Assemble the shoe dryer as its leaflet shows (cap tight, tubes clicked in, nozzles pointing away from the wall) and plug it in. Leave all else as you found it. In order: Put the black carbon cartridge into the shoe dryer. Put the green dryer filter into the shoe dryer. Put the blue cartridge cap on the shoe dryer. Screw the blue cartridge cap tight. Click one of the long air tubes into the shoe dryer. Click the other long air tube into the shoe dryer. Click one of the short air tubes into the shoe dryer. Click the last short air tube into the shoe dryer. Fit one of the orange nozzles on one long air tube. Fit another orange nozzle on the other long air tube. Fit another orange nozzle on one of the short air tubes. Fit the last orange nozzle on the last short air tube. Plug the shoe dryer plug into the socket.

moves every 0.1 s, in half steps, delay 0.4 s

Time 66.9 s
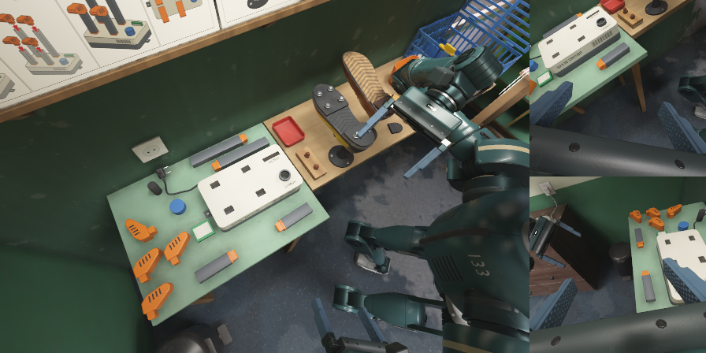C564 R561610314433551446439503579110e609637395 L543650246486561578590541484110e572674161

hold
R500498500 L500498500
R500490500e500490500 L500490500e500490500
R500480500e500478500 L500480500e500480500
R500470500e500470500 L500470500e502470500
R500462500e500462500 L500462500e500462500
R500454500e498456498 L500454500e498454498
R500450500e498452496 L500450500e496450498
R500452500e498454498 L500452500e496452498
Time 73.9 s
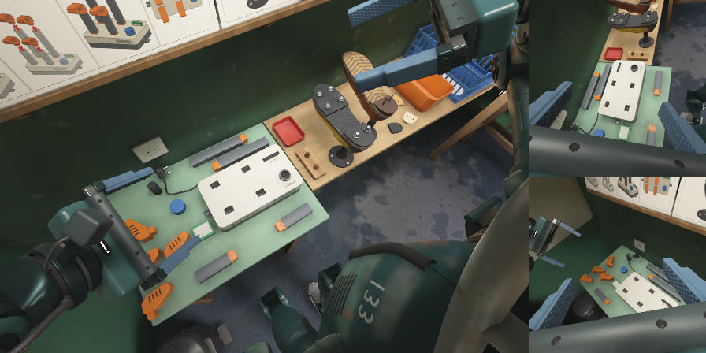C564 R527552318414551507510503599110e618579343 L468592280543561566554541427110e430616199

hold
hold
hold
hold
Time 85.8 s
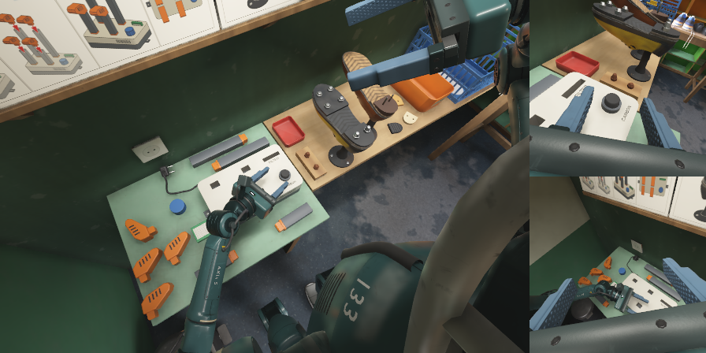C564 R527552318414551509512503599110e618579342 L510664325561528574577499437064e467656214

L436498449506452467500
L436506451493448475500
L438514453482450480500
L447516458476456487500
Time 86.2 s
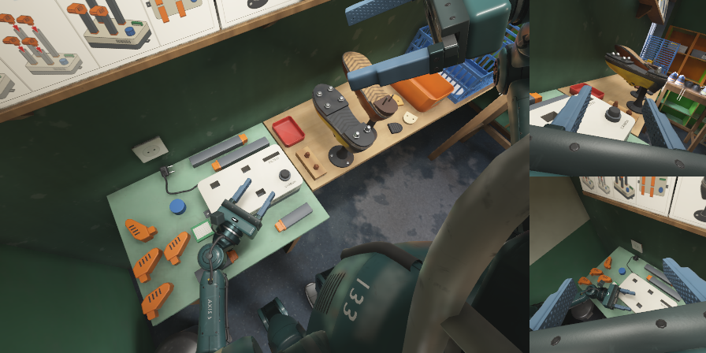C564 R527552318414551509512503599110e618579342 L498659315549493587587489451066e479658196

L458518467475466493500
L467514474477474497500
L467510476477474497500e338450474
L462516470470472499500e324440496
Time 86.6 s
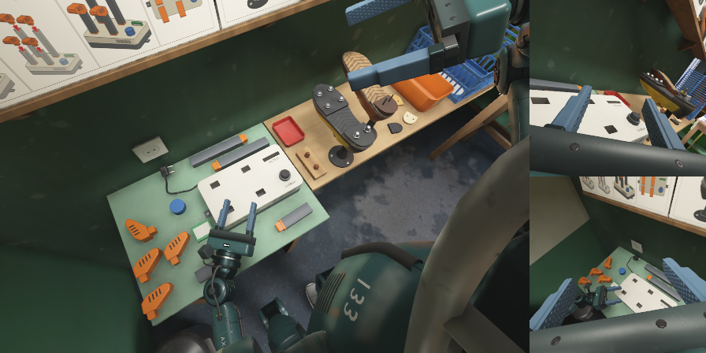C564 R527552318414551509512503599110e618579342 L484661303509498600595471491066e497653177

L455532461458470501500
L457536461452472504500
L461536460450476506500
L461538462448480506500
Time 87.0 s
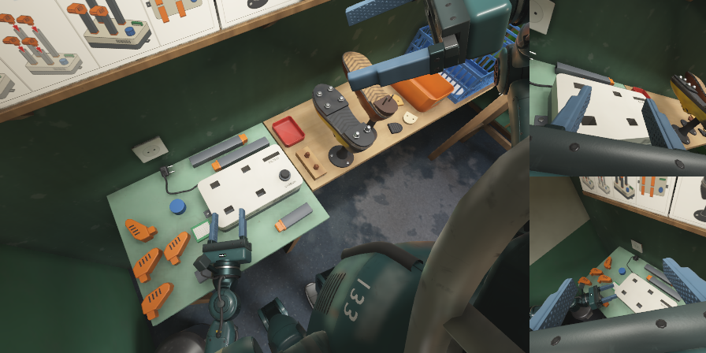C564 R527552318414551509512503599110e618579342 L478663298492513599594468512066e477646171

L464542464446482506500
L465546472450484506500
L468548482460488505500
L476544499478494503500
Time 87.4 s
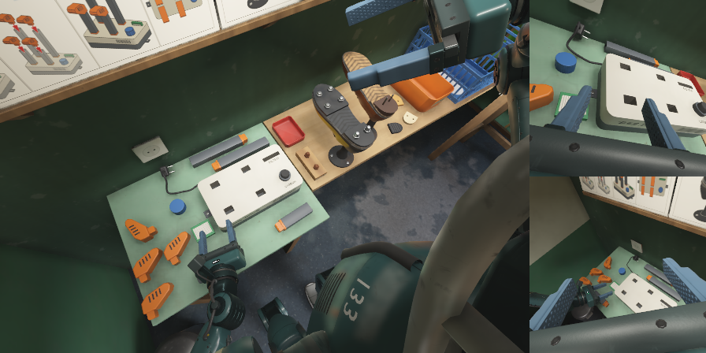C564 R527552318414551509512503599110e618579342 L468672288472551581589484542066e452636176

L485536510492498499500
L495520511
hold
L500498500
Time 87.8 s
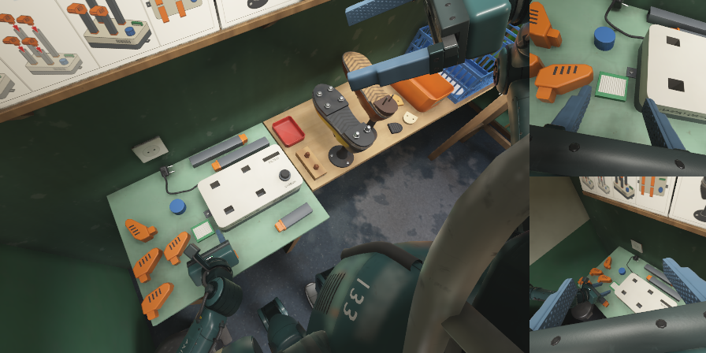C564 R527552318414551509512503599110e618579342 L461682283463570561586501551066e450638183

hold
hold
L498502502
L493514511500498502500
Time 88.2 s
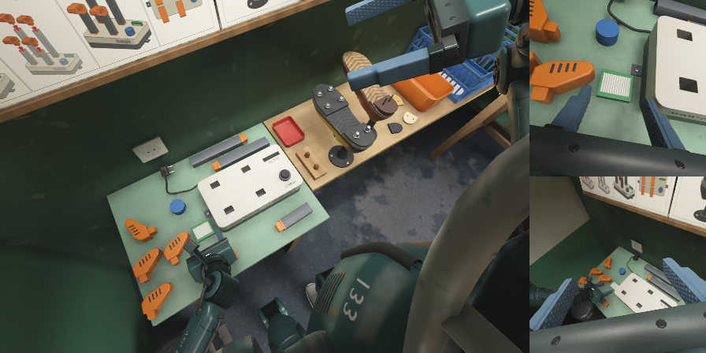C564 R527552318414551509512503599110e618579342 L461684285464571560586500551066e450639184

L488528519
L486538520498498500500
L488542517
L492540515
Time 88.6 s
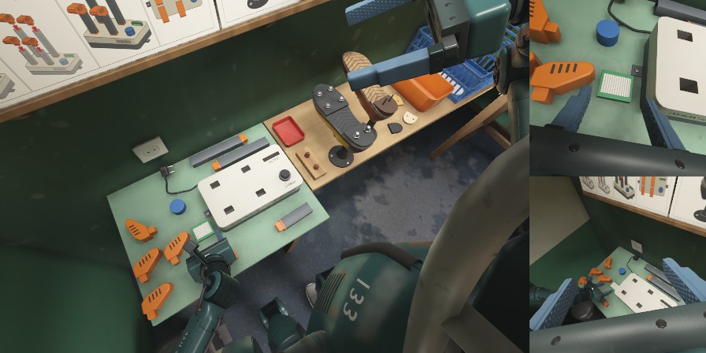C564 R527552318414551509512503599110e618579342 L460685285463571560586500552066e450639184

L493534511
L495528509
L497522508e511510505
Le508506501
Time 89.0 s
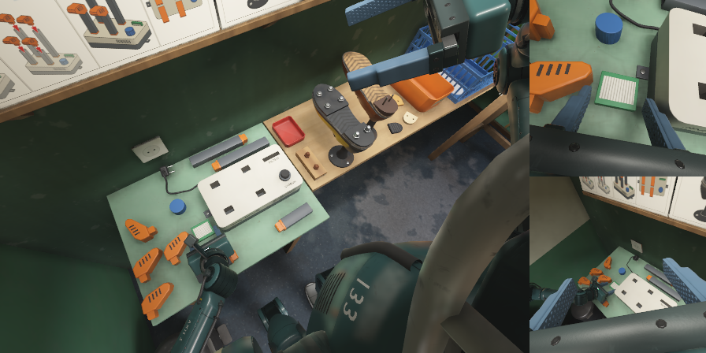C564 R527552318414551509512503599110e618579342 L457694289462571559585501553066e453644188

L498502500
L498502502500500500481
hold
hold
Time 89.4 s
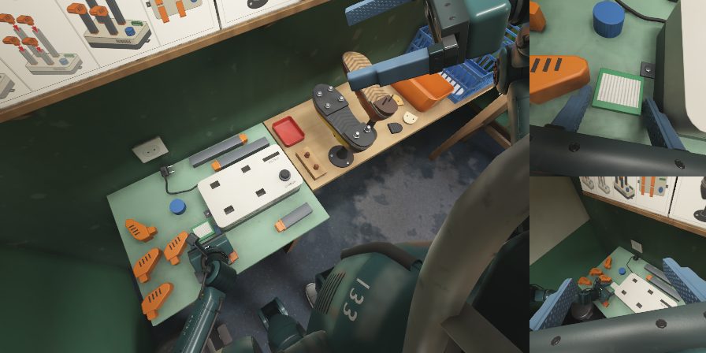C564 R527552318414551509512503599110e618579342 L456699291462571559585501553066e454645189

hold
hold
hold
L498476500
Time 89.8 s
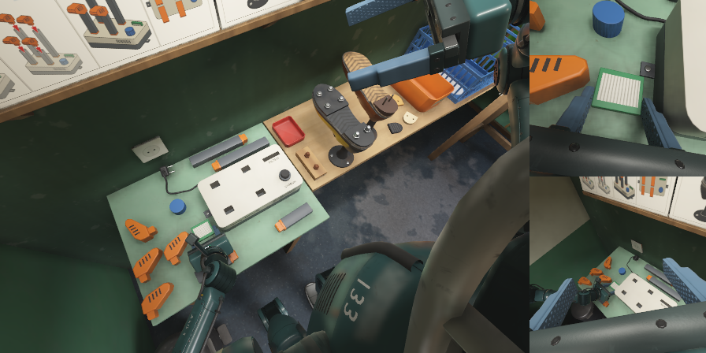C564 R527552318414551509512503599110e618579342 L456699291463571559585501553059e454645190

L498450500
L498432502
L500424502502500502500
L505416509508506503500
L512412519519512506500e485484492
L520418530533520510500e494486481
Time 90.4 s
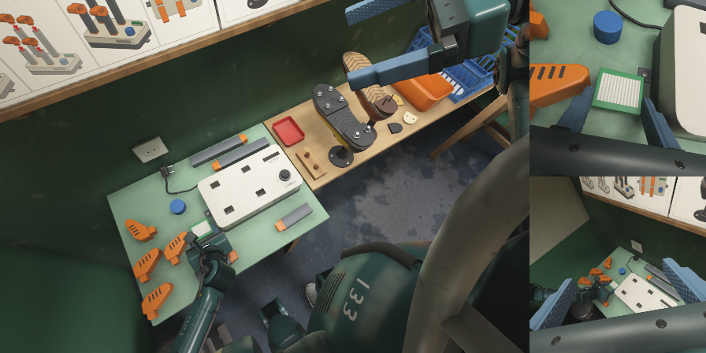C564 R527552318414551509512503599110e618579342 L456693291462571559585501553059e453644190

L528430537544528513500
L531436541548532515500
L533438539548532517500
L536442536546536517500
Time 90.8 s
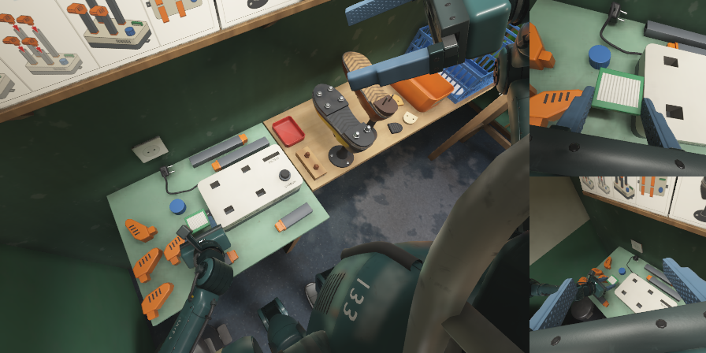C564 R527552318414551509512503599110e618579342 L458675293464566566587499549059e448640189

L538446536544538519500
L540454536540540519500
L540460534539544522500
L542466531535546524500
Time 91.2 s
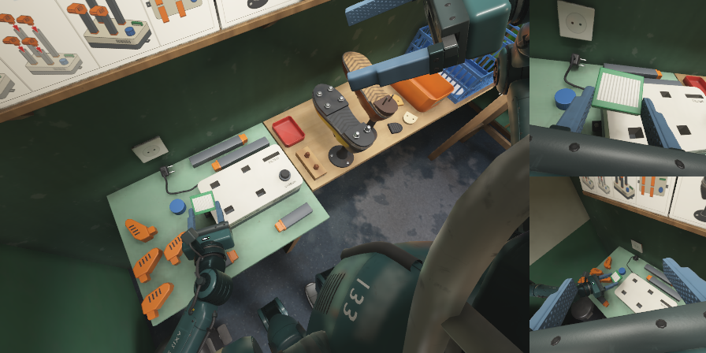C564 R527552318414551509512503599110e618579342 L465659303479531593597497524059e449638183

L544474529531546527500e593564536
L543476527530548531500e549544557
L541476527528550533500e502526570
L541480525524550537500
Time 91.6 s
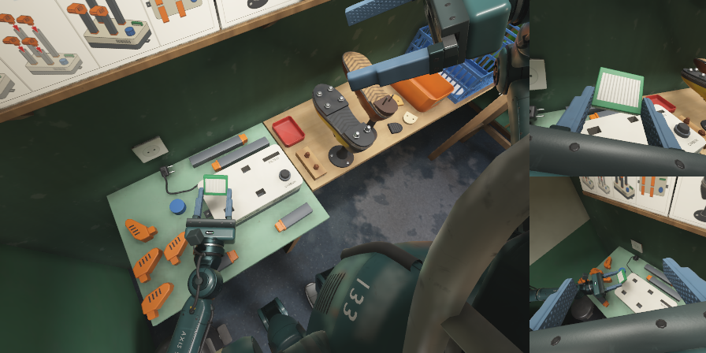C564 R527552318414551509512503599110e618579342 L473649311507499600599509493059e464649184

L543484525521548540500
L541490523517546542500
L539496524515546547500
L535500524512544551500
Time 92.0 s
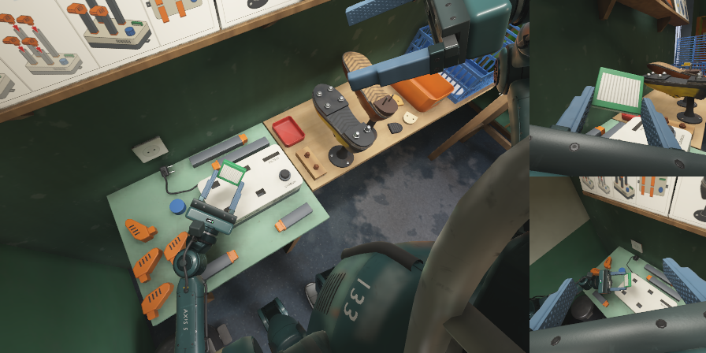C564 R527552318414551509512503599110e618579342 L482644318544485589586536464059e468655198

L533504522510540553500
L531506523508536555500
L529508525507532558500
L525512525507526560500
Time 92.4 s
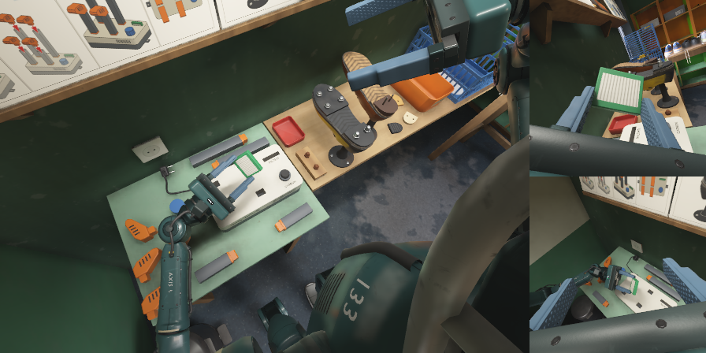C564 R527552318414551509512503599110e618579342 L491642323575495565552566446059e456651217

L521514526507522562500
L519514526505518562500
L517514528505514564500
L513518529507510564500
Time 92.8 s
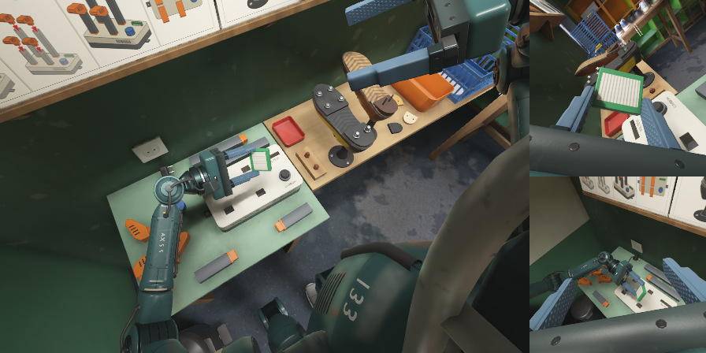C564 R527552318414551509512503599110e617579342 L498643329586527544504582443059e447641234

L512520531509506563500
L510522531511502561500
L510522531513500561500
L510522531515496561500e528480551
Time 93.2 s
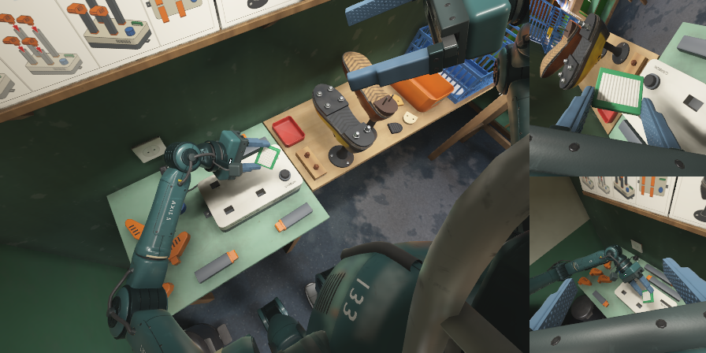C564 R527552318414551509512503599110e617579342 L502647335570563535458575449059e444631249

L508524531515490561500e536486548
L507526529517488558500e542488548
L506524532519488556500e545492545
L505526530521488556500e548484547
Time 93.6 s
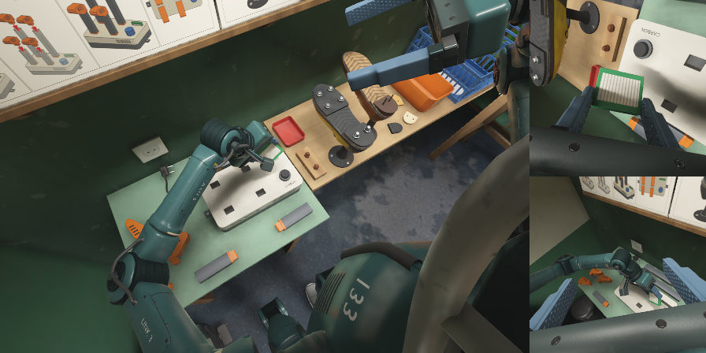C564 R527552318414551509512503599110e617579342 L505652341540583539430555455059e446625258

L507528529520488554500e548466553
L507536525519488546500e548460551
L504544520514492537500e547468541
L501544510508496519500e531480525
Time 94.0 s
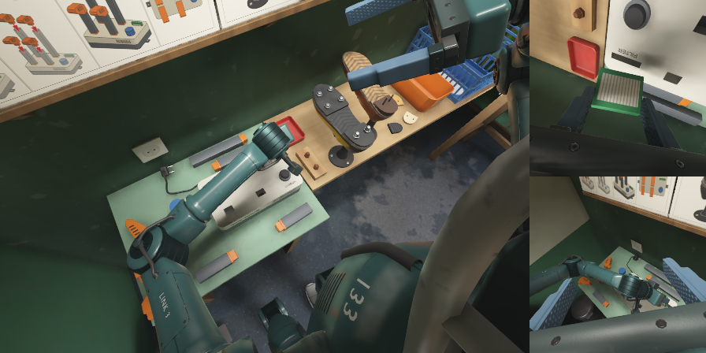C564 R527552318414551509512503599110e617579342 L507659348493585552414522453059e458621271

L500538502503500506500e514488513
L500524498e505494506
L500508500
hold
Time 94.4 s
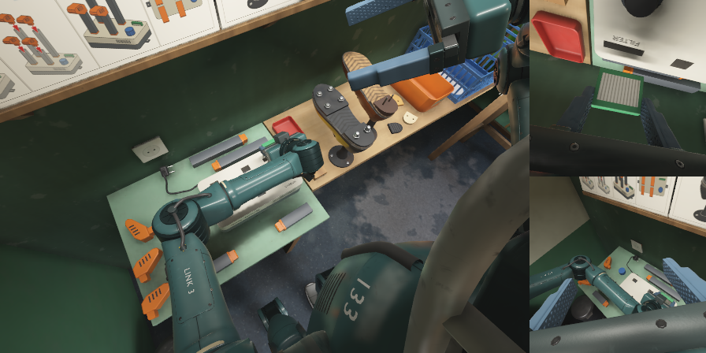C564 R527552318414551509512503599110e618579342 L508668353464572560414500448059e468614280

hold
hold
L504502498
L506504495502500500500e505494506
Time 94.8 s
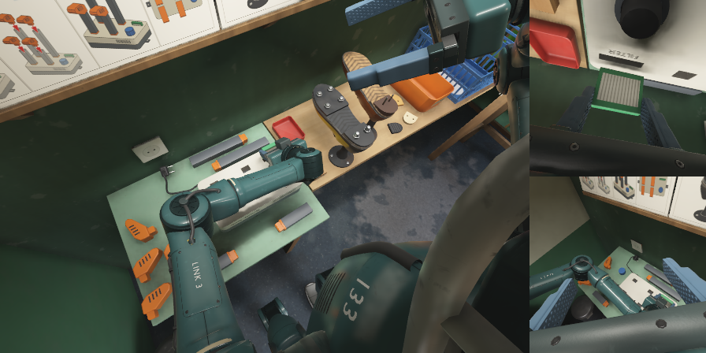C564 R527552318414551509512503599110e618579342 L508672353464571560414500448059e468614280

L507506493504500500500e503490506
L507504493e505488507
L507504495502500500500e505490506
L506506495502500500500e507490507
L504508498e505492506
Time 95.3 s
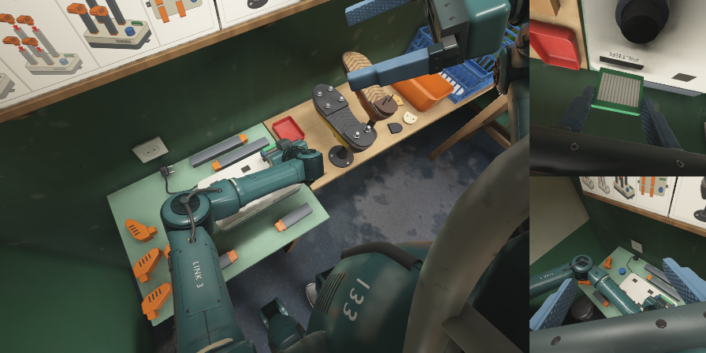C564 R527552318414551509512503599110e618579342 L509673352464571561414500448059e468613281

L502510500502500500500e505492506
L500510500e507492505
L500510500e507492505
L500510500e507492505
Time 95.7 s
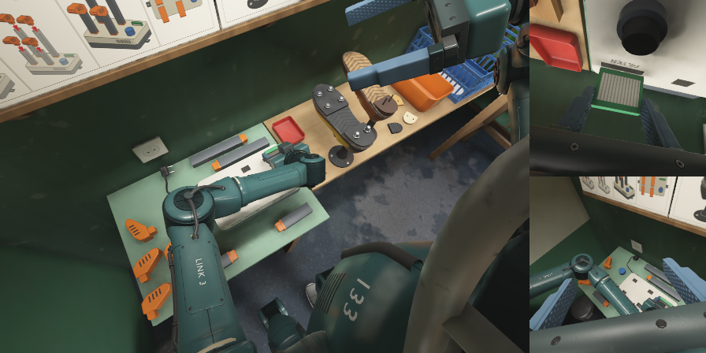C564 R527552318414551509512503599110e618579342 L510674351464570562414501448059e469610282

L500510500e507492505
L500514500e507494505
L500500500e498504498
hold
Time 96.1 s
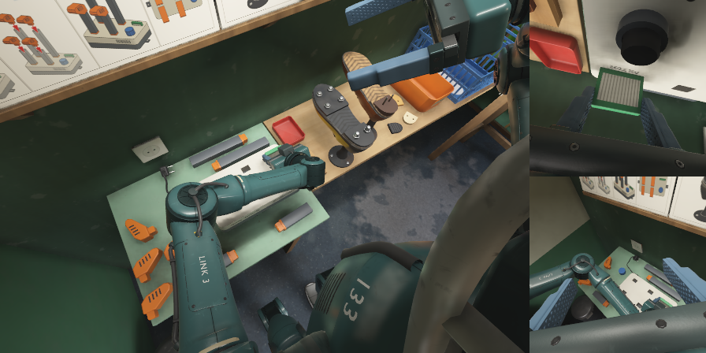C564 R527552318414551509512503599110e618579342 L510676351463569562415501448059e470609283

hold
hold
hold
hold
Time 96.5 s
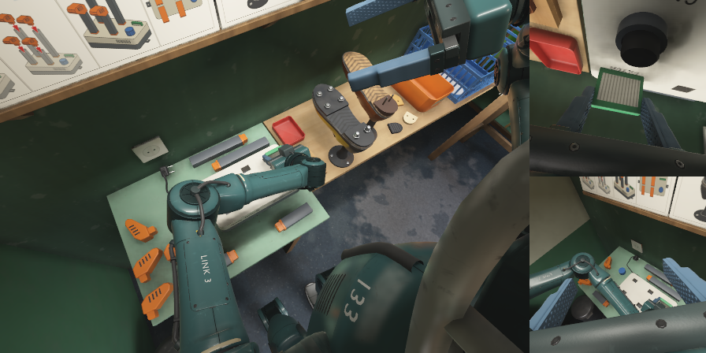C564 R527552318414551509512503599110e618579342 L511676351464569562415502448059e471608284

hold
L500496500e500490504
L500494500e505486507
L502496500502500502500e507484507
L502496500506500503500e509488507
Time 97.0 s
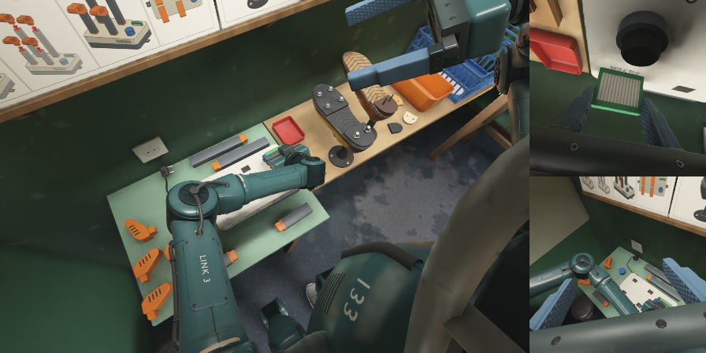C564 R527552318414551509512503599110e618579342 L511676351464569562415502448059e471608284

L500496500507500505500
L500500498506500503500
L500506498
L500510500500500502500
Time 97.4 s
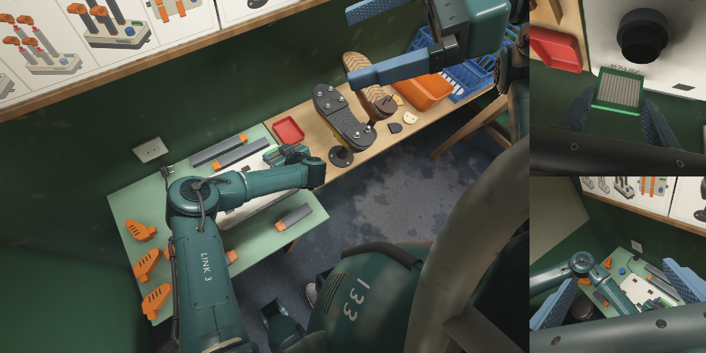C564 R527552318414551509512503599110e618579342 L511676351463568563414501448059e471606285

L500510502
L500512500500500500500
L500516500
L500500500
